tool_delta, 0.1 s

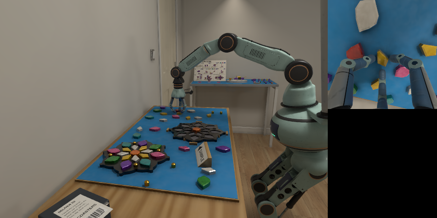R 86 393 1386, 1 100 0, -31 0 -95, 39, tips 0 -27 146, 24 14 146, -24 14 146. Base. Camera 433, -1 26 96, 100 3 0

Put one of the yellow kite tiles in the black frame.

R500500509500500500497t500501500i499500500m501500500 B500500500
